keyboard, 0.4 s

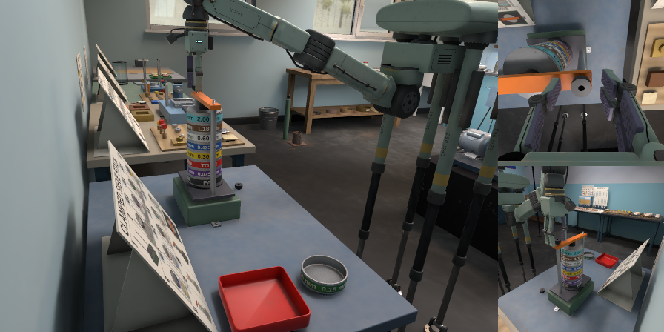R -149 156 1052, 0 100 0, -31 0 95, 56. Base. Camera 525, 2 37 93, 100 -5 0

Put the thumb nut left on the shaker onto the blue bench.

> e46
